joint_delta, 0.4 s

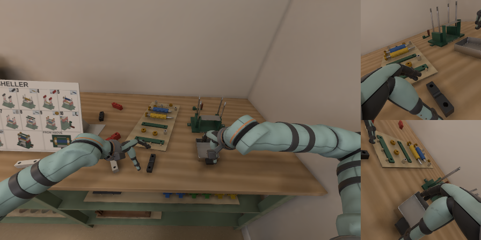R joints 63 79 -43 143 91 -105 111, 420 -213 104, 0 0 -100, 100 0 0, 81, tips 13 -10 103, 20 89 104, 6 90 105. L joints 56 49 -44 116 78 -70 77, 481 32 52, -19 -46 -87, -93 38 0, 81, tips 13 10 103, 20 -89 104, 6 -89 105. Torso joints 204. Base. Camera 174 -23 476, 75 -22 -63, -24 -97 4

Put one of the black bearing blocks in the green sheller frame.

Rt500500500i500500500m500500500 L471454474481429520495500t500500500i500500500m499500500 B500500500
